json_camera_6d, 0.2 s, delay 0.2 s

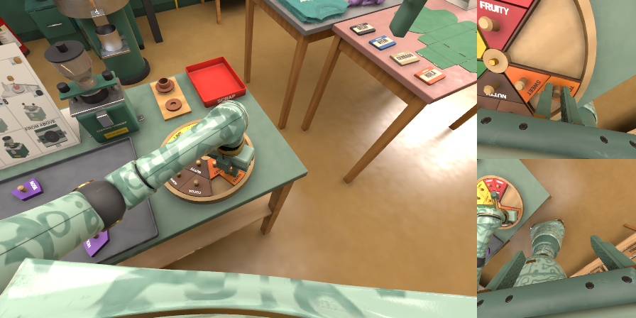R 220 -131 213, 0 53 85, 100 6 -4, 110. L -20 34 631, 0 53 85, 90 36 -23, 15. Base. Camera 1397, 0 -53 -85
{"right": {"position": [0.220, -0.131, 0.213], "rotation": [0.074, -0.845, 0.529, 0.997, 0.063, -0.039], "gripper": 0.110}, "left": {"position": [-0.020, 0.034, 0.631], "rotation": [0.429, -0.768, 0.476, 0.904, 0.364, -0.227], "gripper": 0.015}, "base": [0.000, 0.000, 0.000]}

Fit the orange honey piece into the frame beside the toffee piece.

{"right": {"position": [0.220, -0.131, 0.213], "rotation": [0.074, -0.846, 0.529, 0.997, 0.063, -0.039], "gripper": 0.110}, "left": {"position": [-0.021, 0.032, 0.627], "rotation": [0.429, -0.769, 0.475, 0.904, 0.363, -0.228], "gripper": 0.025}, "base": [0.000, 0.000, 0.000]}
